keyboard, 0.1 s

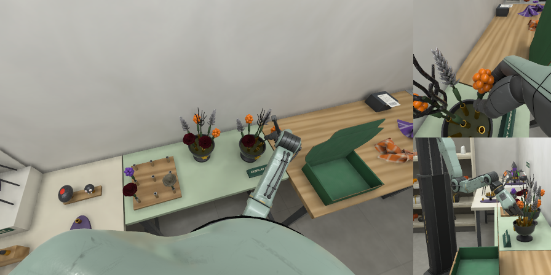R 306 748 565, -38 78 50, 91 22 36, 0, tips 21 42 148, 22 69 150, 8 53 78, -14 51 69. Base. Head 33 53. Camera 936, 0 80 60, 100 0 0

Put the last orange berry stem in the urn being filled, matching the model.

> a1 f4
